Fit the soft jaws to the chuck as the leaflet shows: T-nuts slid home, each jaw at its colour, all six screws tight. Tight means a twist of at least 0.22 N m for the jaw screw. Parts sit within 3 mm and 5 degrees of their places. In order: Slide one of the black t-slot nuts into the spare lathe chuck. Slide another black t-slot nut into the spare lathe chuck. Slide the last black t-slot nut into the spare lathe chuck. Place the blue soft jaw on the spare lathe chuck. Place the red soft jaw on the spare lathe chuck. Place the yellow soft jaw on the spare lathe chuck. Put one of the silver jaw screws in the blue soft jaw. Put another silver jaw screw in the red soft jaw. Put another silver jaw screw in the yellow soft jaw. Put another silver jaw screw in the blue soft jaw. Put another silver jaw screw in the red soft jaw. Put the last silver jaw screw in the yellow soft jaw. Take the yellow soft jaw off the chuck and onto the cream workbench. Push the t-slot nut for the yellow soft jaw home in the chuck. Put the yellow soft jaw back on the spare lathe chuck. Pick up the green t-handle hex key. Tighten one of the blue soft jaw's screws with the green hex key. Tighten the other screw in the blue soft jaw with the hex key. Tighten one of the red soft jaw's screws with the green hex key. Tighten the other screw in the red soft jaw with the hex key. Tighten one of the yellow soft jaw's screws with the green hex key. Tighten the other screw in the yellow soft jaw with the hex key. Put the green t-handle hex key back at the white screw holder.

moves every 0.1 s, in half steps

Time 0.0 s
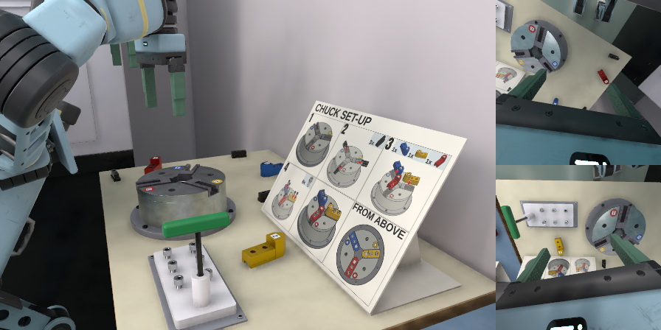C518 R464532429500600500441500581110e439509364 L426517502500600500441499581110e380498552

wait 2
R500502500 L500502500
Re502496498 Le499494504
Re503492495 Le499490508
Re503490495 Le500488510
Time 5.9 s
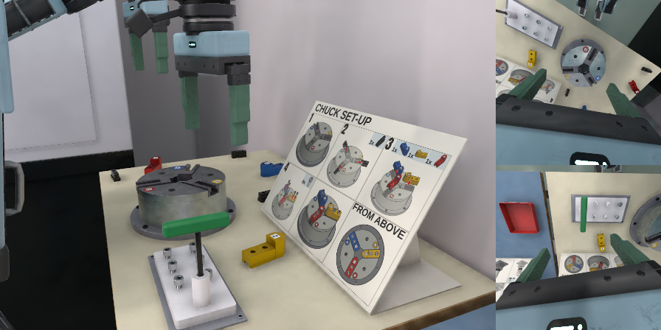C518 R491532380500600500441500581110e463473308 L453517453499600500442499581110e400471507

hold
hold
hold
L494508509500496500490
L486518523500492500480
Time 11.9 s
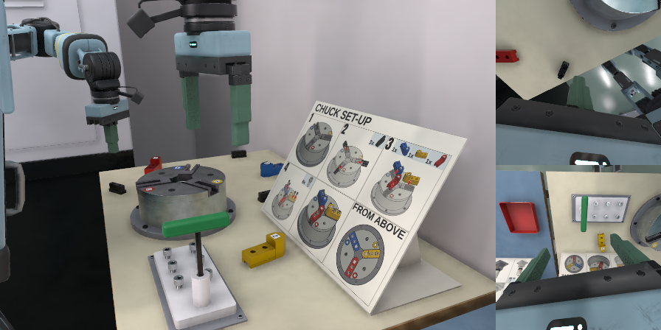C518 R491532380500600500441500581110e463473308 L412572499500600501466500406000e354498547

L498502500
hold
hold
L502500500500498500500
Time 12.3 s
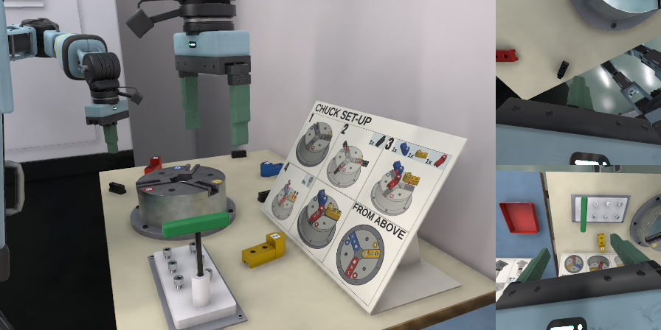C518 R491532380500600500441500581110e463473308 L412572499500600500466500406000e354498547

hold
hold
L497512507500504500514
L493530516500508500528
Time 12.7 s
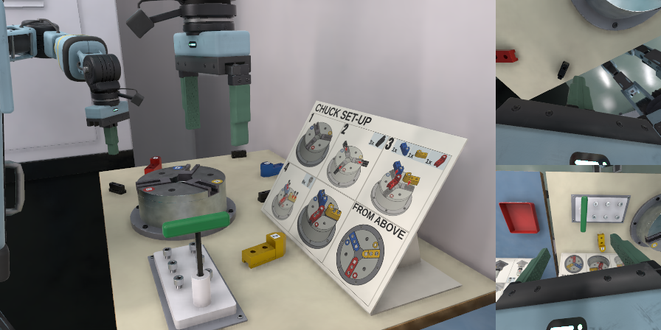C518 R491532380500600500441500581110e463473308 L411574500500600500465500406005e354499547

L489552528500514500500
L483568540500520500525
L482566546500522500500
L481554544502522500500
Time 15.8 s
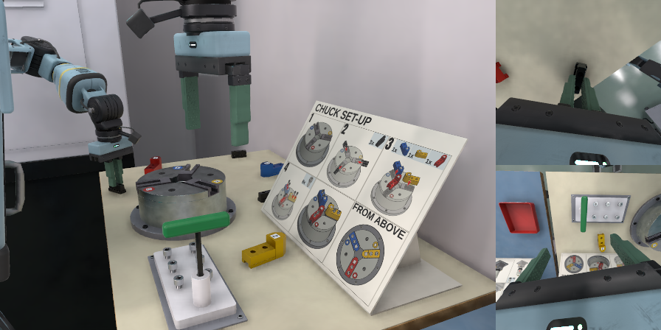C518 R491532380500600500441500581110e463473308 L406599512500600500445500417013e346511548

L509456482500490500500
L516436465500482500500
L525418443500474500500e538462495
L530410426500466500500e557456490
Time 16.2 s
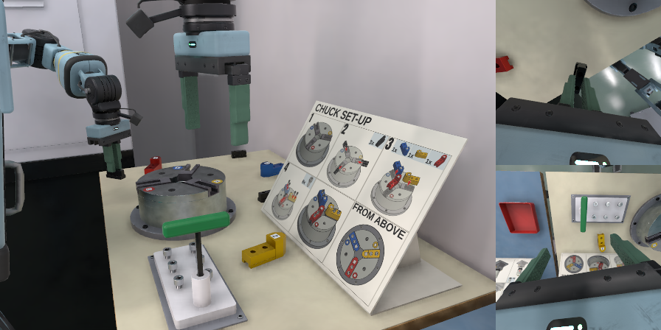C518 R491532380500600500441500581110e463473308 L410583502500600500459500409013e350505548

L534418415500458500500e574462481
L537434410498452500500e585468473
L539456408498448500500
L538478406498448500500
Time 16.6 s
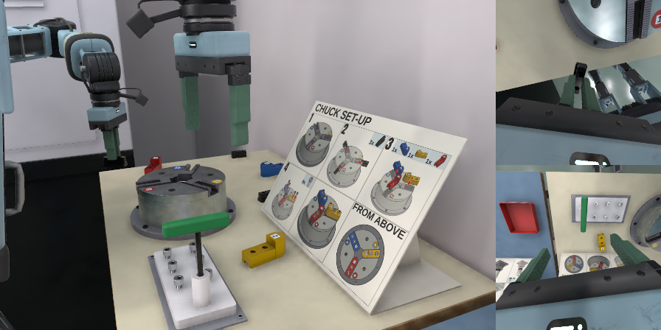C518 R491532380500600500441500581110e463473308 L418571482500600500495500400013e369498542

L539490408500450500500
L537496410500452500500
L533500421500458500500
L527500434500466500500e559498453
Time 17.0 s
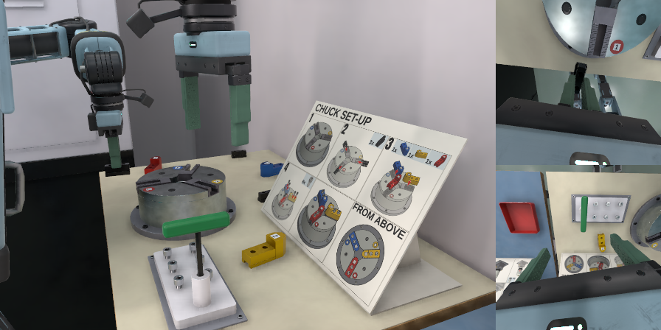C518 R491532380500600500441500581110e463473308 L426570464500600501529501404013e388499531

L520500454498478498500e539496467
L512498474498488498500e521498480
L504500489500494500500
hold
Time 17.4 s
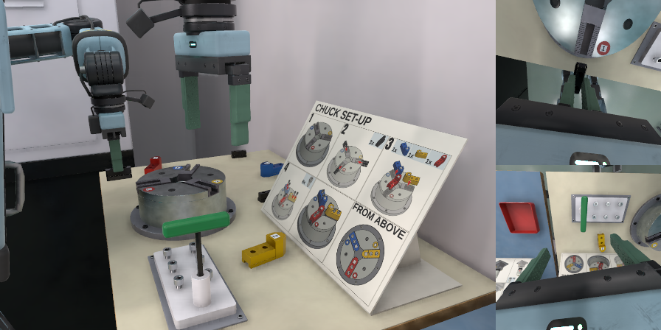C518 R491532380500600500441500581110e463473308 L428570458500600500537500407013e394498526

hold
L498516500
L498534498
L502536500
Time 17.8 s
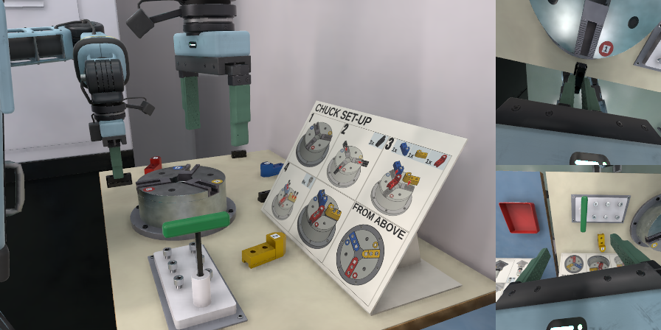C518 R491532380500600500441500581110e463473308 L428575458500600500537500407013e394501525

L506528501
L507518503
L507512505
L509506505
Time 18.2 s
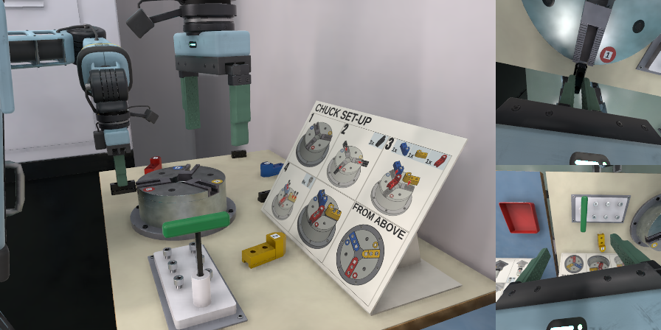C518 R491532380500600500441500581110e463473308 L429579459500600500537500407013e395504525

L509502503
L504500501
L504502501
L506502501
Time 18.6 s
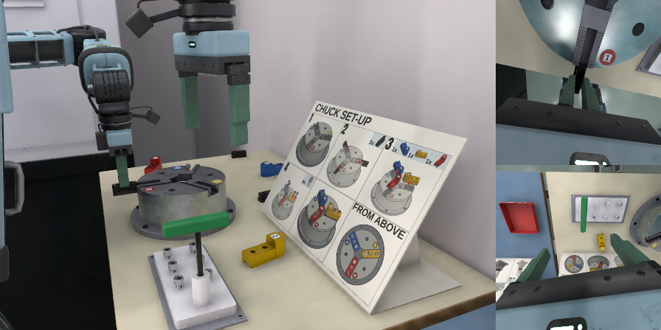C518 R491532380500600500441500581110e463473308 L430580459500600500537500407013e395504525

L504502501
L502504502
L502504502
L507502503
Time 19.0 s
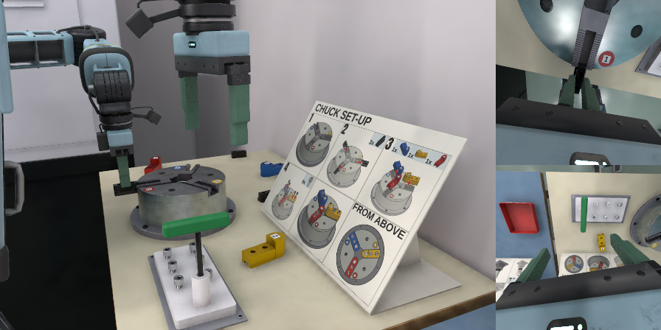C518 R491532380500600500441500581110e463473308 L431580459500600500537500407013e395504525

L513498506
L520498509
L524498510
L528498511
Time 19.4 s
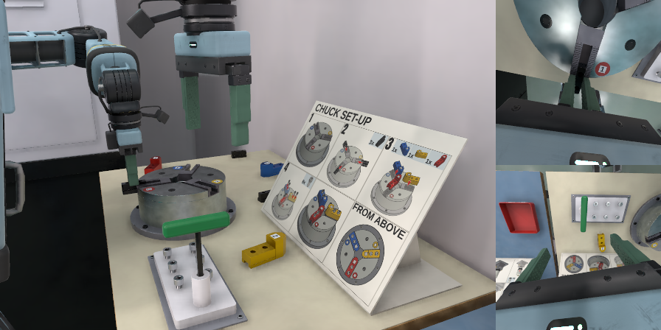C518 R491532380500600500441500581110e463473308 L436579461500600500537500407013e396505524

L531498513
L531498513
L528498511
L522498508
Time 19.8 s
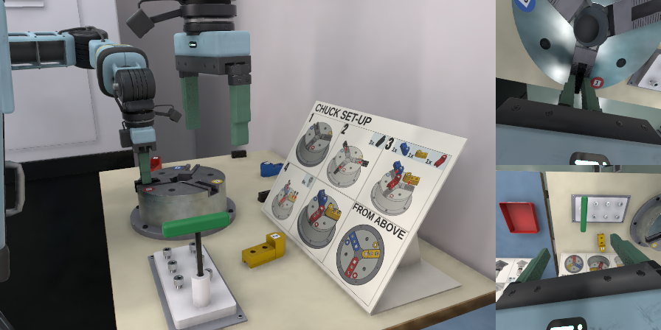C518 R491532380500600500441500581110e463473308 L442579464500600500537500407013e397505523

L513498506
L507498503
L507498503500500498500
hold
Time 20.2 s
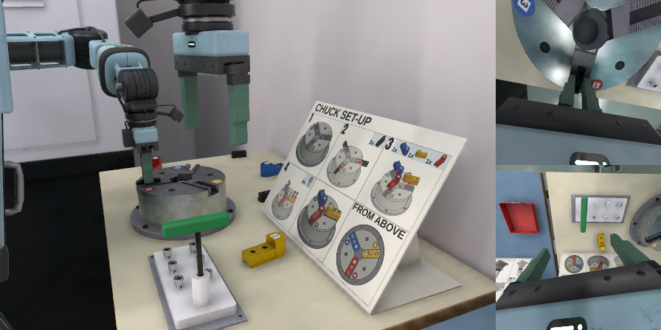C518 R491532380501600500441500581110e463473308 L443580464499600500537500407013e397505523

hold
L502500502500500498514
L500500500
hold
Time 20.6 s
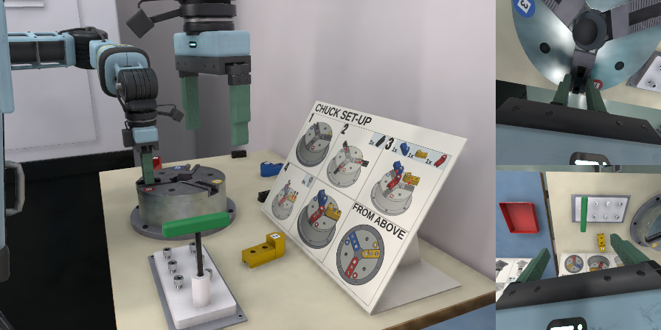C518 R491532380500600500441500581110e463473308 L443579464500600500537500407027e397505523

L498496500500500500509
L498486500
L500472500500500500518
L502452500
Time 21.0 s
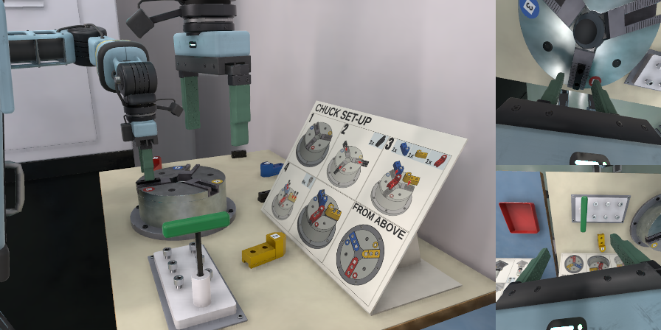C518 R491532380500600500441500581110e463473308 L443575464500600500537500407054e396504524

L502438500500500500508
L502446500e498464498
L502464502
L502482502
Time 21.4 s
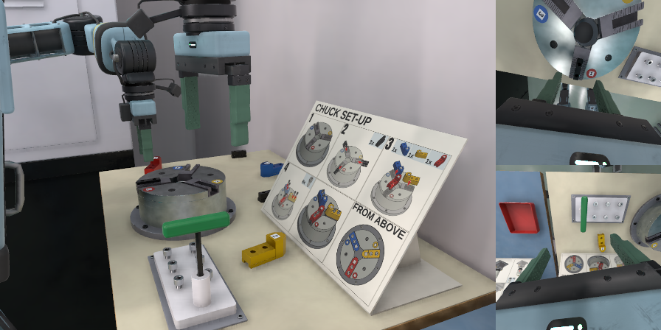C518 R491532380500600500441500581110e463473308 L443565464500600500537500407058e395497524

hold
hold
hold
B501501497
B503503488
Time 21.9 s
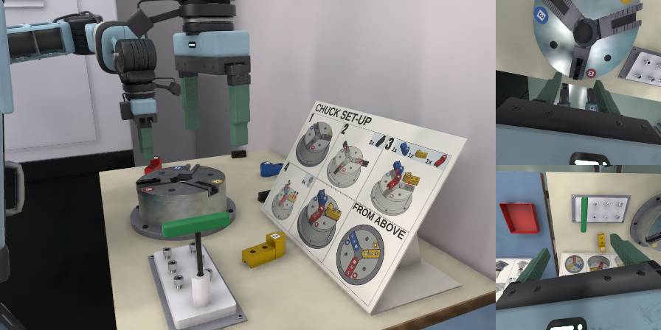C518 R491532380500600500442500581110e463473308 L444564464500600500536500407058e396497524

L500500500 B505506475
B508509462
B511512452
B513514442
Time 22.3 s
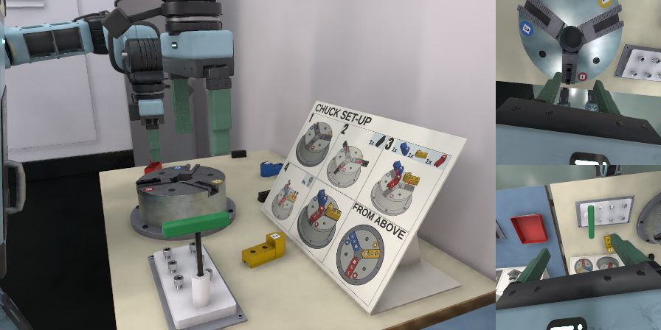C518 R486532371500600500452500588110e452474304 L450564460500600500524500403058e408496526

B515516435
B516517430
B517517427
B517517426
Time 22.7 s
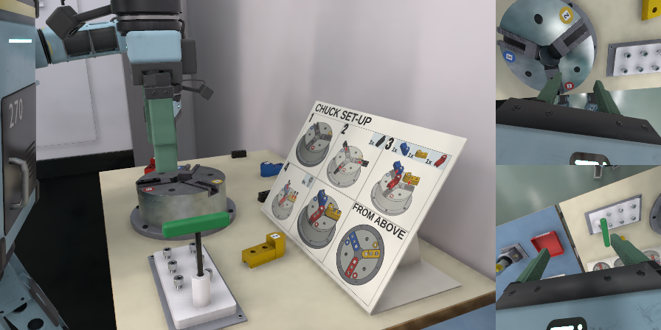C518 R476532357501600500473500596110e429474299 L461564452500600500502500400058e433496525

B516517428
B515516433
B514514440
B512512448
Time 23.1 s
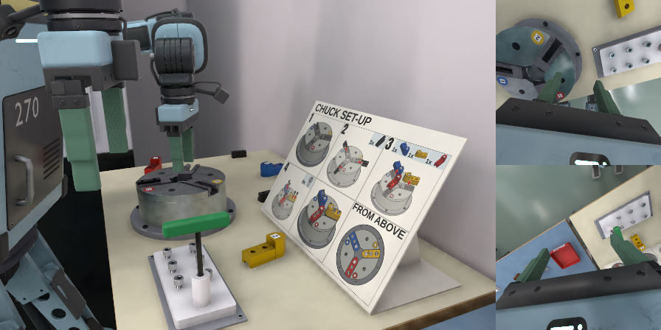C518 R465532346501600500493500600110e405474299 L468564443500600500482500402058e457496519

B509510459
B506507471
B503504483
hold
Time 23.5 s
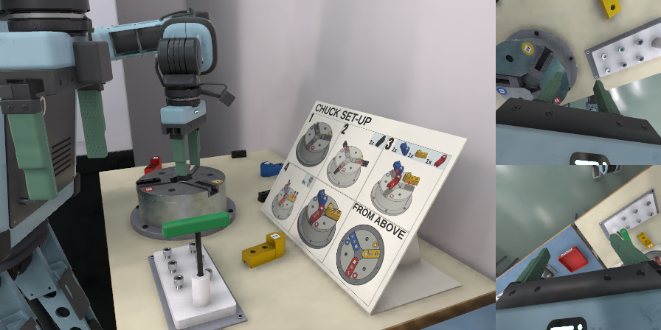C518 R459532343500600500500500600110e395474301 L471564439500600500475500403058e467496515

hold
hold
hold
hold
L502500514500500500497
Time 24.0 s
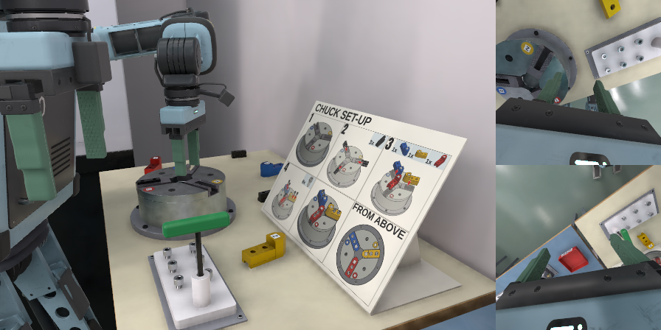C518 R460532343500600500500500600110e395473301 L471564439500600500475500403058e467496515

L503500530500498500495
L508500557
L511500583500496500500
L514500601500494500500
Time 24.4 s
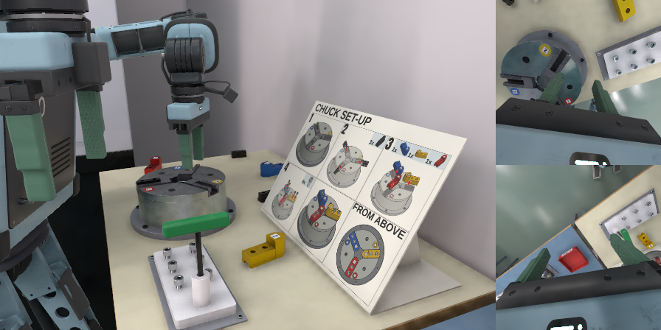C518 R460532343500600500500500600110e395473301 L472564451500600500477500403053e465497527

L515500611500494500496
L514500615500492500500
L514500615500492500497e444498595
L516500615502490502500e440496588
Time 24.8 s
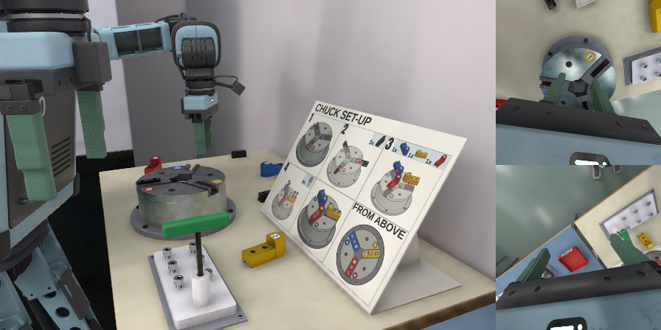C518 R460532343500600500500500600110e395474301 L476564476500600499482499402046e454497550

L516500613502488502500e437504580
L514500613500486500500e432508575
L516500615500486500496e429508569
L516504615502484500500e431510559
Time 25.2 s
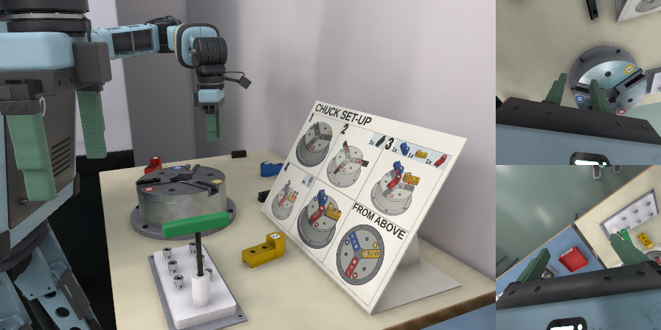C518 R460532343500600500500500600110e395474301 L479564501500600499492499400042e439498567

L516510615502482500500e432512551
L516518615502482500500e435516544
L514530615500482500495e443518534
L516540615500484500500
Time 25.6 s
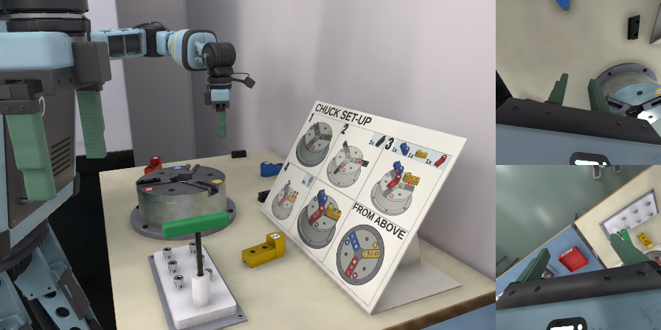C518 R460532343500600500500500600110e395473301 L483569527500600499506499400037e424502577

L516546615502486500500
L516552615502486500500
L516554615500486500500
L516548615500488498500
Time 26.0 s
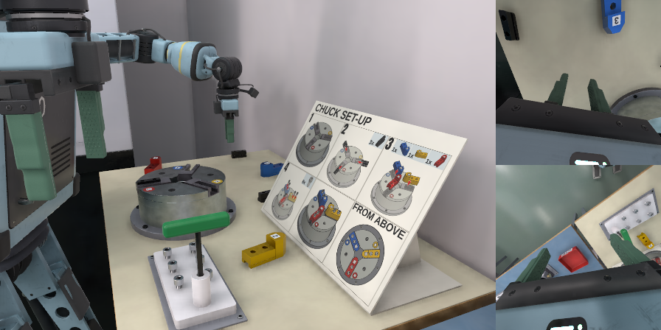C518 R459532343500600500500500600110e395474301 L486580553499600499517500401037e417506580

L516542615502490498500
L516536613502492500500e502504500
L515530611502494500500e511504496
L516524603502494498500e515508493
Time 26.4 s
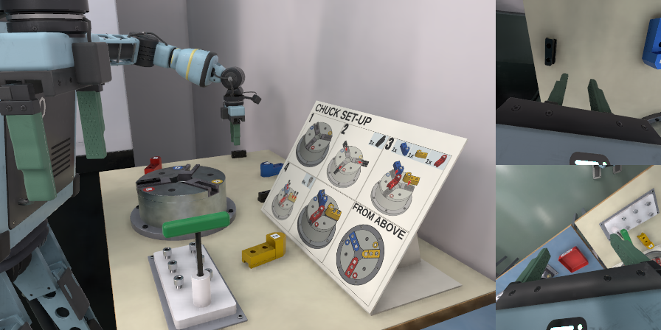C518 R459532343500600500500500600110e395474301 L489588578499600500523500403037e417508580

L514518591
L509512565
L507508537500498500500
L505502515
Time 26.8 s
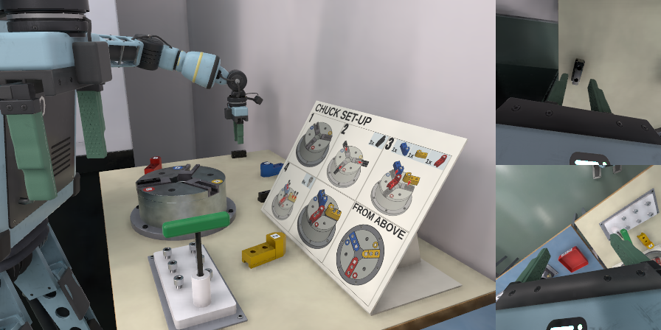C518 R460532343500600500500500600110e395473301 L491591593500600500525500403037e420510579

hold
hold
L497516496502502500500
L495532495
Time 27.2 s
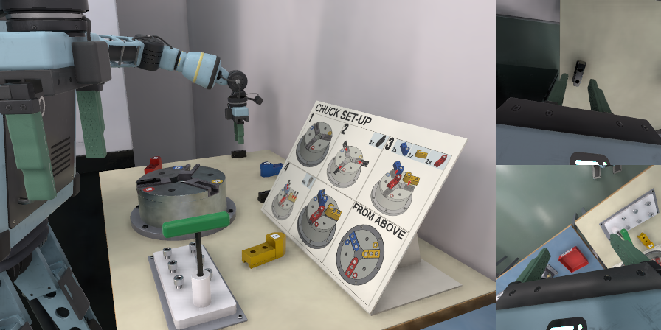C518 R459532343500600500500500600110e395473301 L491593593500600500525500403037e421511578

L495534495500502500500
L498528498
L500520500
L500514500
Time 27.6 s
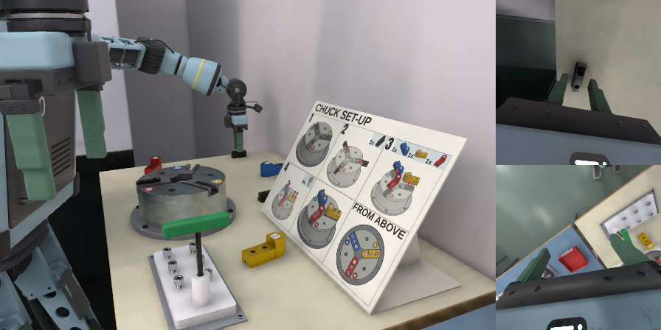C518 R460532343500600500500500600110e395473301 L491599593500600500524500403037e422513578

L502508500
hold
hold
L498500500500500500485
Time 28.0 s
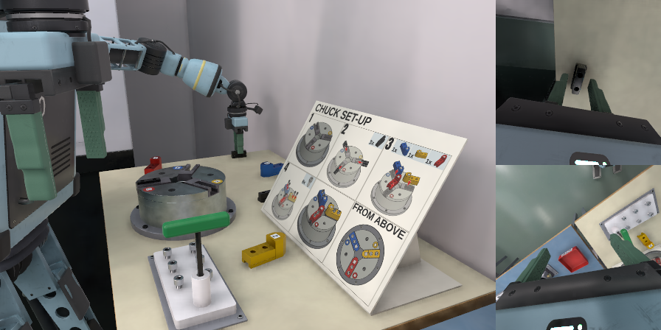C518 R460532343500600500500500600110e395473301 L491600593500600500524500403037e422513578

hold
L500500500
hold
L500500498500500500478
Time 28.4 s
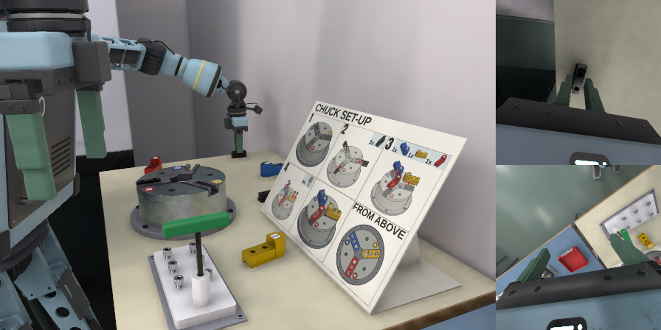C518 R460532343500600500500500600110e395473301 L491600593500600500524500403022e422513578

hold
L500500500
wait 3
L500490500
L499478496500504500500
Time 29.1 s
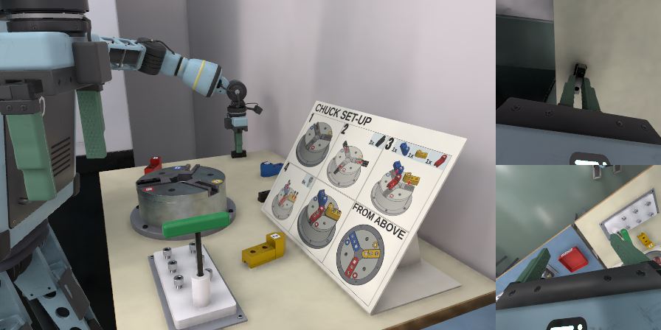C518 R460532343500600500500500600110e395473301 L491600593500600500524500403013e422513578

L495456481500512500500
L490436463500522500500
L484418442500538500500
L479408425500550500500
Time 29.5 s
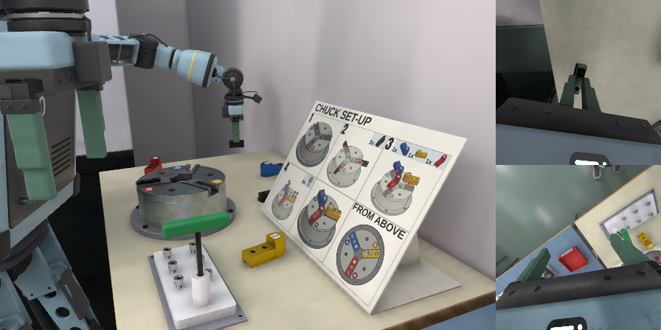C518 R460532343500600500500500600110e395473301 L489586585500600501506500400013e415509581

L475410413500556500500
L472418408498560502500
L471436406498562502500
L473456403500562502500
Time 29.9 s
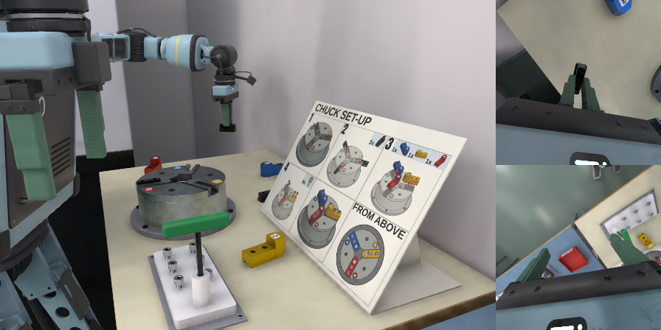C518 R459532343500600500500500600110e395473301 L483569565501600500462501407013e408505583

L473478403500562502500e504488499
L473494403498562500500
L475502401498562500500
L473508403500562502500
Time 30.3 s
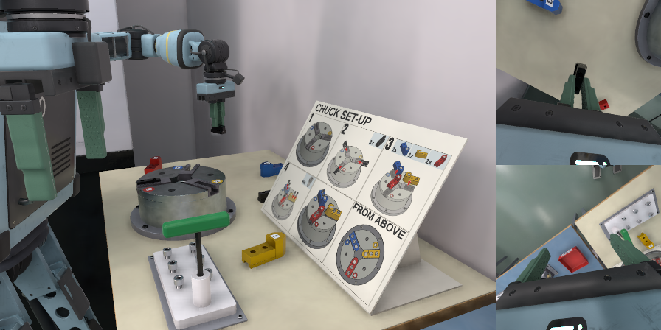C518 R459532343500600500500500600110e395474301 L477566544501600500424501435013e410504583

L473512403500560502500
L473514403500560500500
L473512405500562500500e546492482
L474510407498560500500e552490475
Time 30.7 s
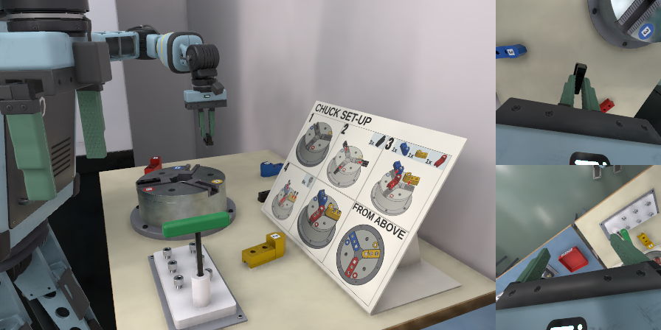C518 R460532343500600500500500600110e395474301 L471569523500600501403500477013e419503579

L478508419498552500500
L480508434500544500500
L486506456500530500500
L491502473500518500500
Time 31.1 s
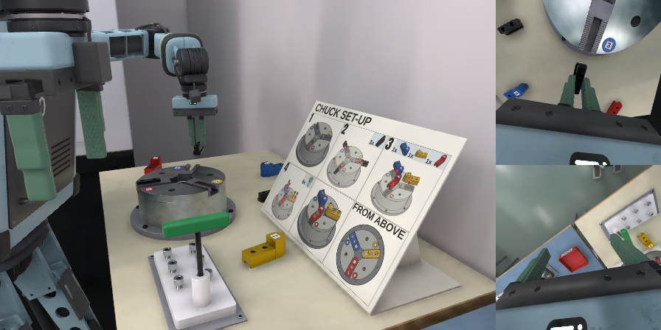C518 R460532343500600500500500600110e395473301 L466571508500600500401500511013e429502574

L496500487500508500500
hold
hold
hold
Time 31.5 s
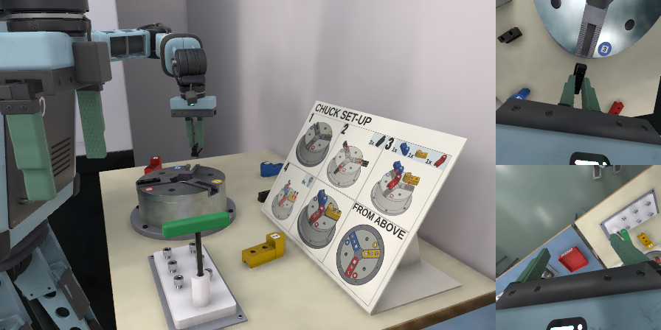C518 R460532343500600500500500600110e395473301 L466571506500600500401500514013e430502573

L500514502
L498530502500502502500
L498534498
L499528494
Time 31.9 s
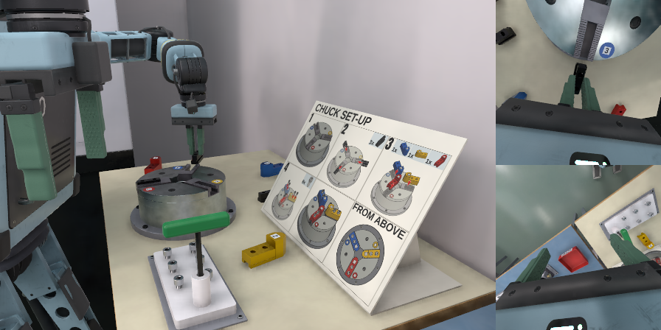C518 R460532343500600500500500600110e395473301 L465577506499600500401499515013e431505573

L499518492
L499510492
L499504492
L499502492
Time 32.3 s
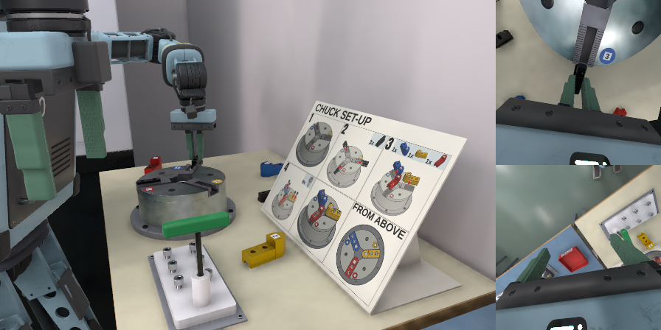C518 R460532343500600500500500600110e395473301 L465579504500600500401499515013e433506572

L499502494
L499502496
L499504496498500500500
hold
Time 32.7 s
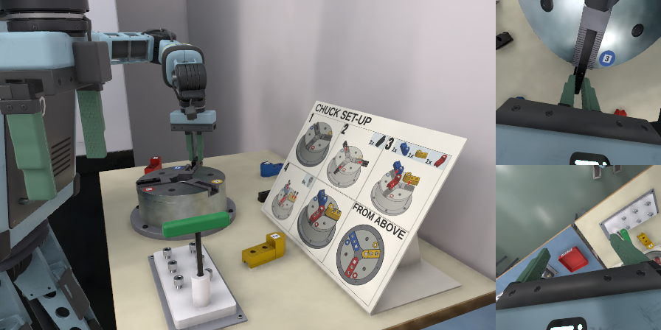C518 R460532343500600500500500600110e395473301 L465580504500600500401500515013e433506571

L500504498
L500504498
L499502492
L498498486
L496498478e518492487
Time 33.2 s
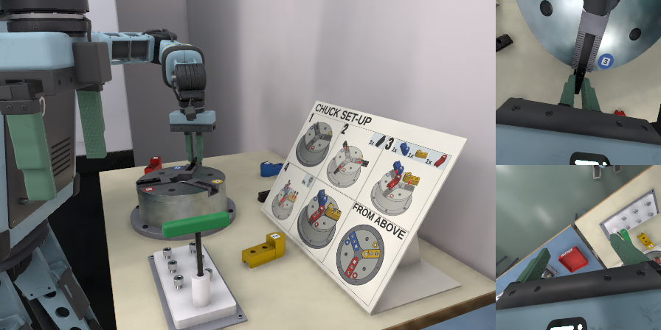C518 R459532343500600500500500600110e395473301 L465580502499600500401499515013e434506571

L495498472
L496498468
L496498466
L494500468
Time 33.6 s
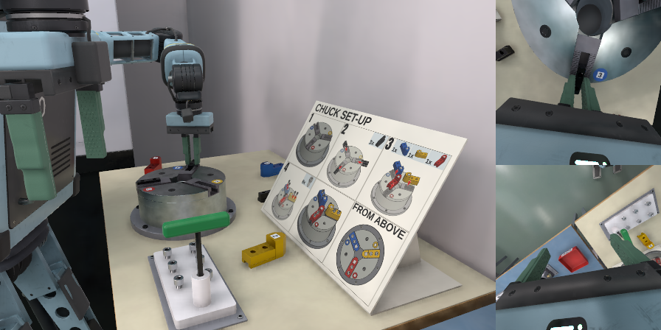C518 R459532343500600500500500600110e395473301 L464579495499600500401499515013e440506566

L495500470
L496500478
L497498484
hold
